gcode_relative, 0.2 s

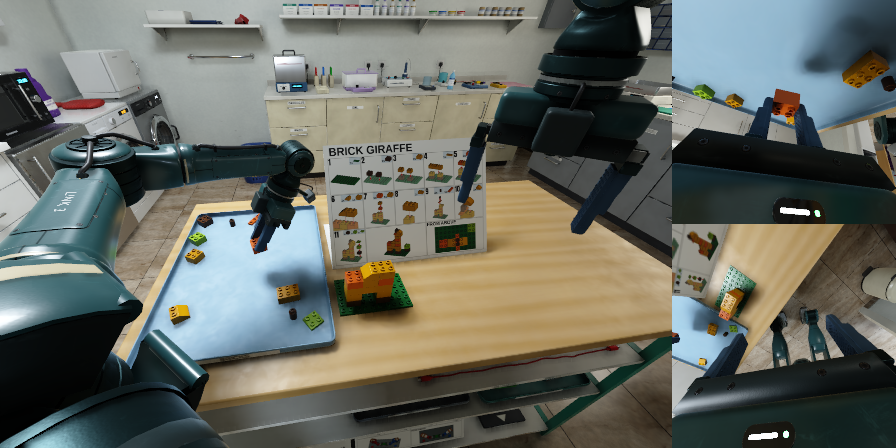R 444 6 316, 0 0 -100, 0 -100 0, 110. L 394 444 96, -43 27 -86, -51 -86 -2, 31. Base. Camera 103 47 483, 68 43 -59, 54 -84 0

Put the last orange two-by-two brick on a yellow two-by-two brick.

T2 G91 G1 X3.6 Y-45.1 Z9.3 A-0.1 B0.1 C12.3 S0.2
